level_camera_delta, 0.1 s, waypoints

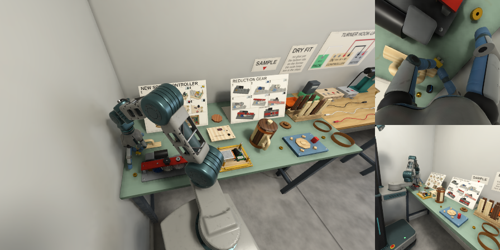R -286 660 450, 0 100 0, -100 0 6, 10, tips 0 -17 155, 108 0 150, 0 12 154, -108 0 150. Base. Camera 698, 0 71 70, 100 0 0

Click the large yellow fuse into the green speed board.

R501484501500499500503t500500502i516500488m500503503r485500488 B500500500
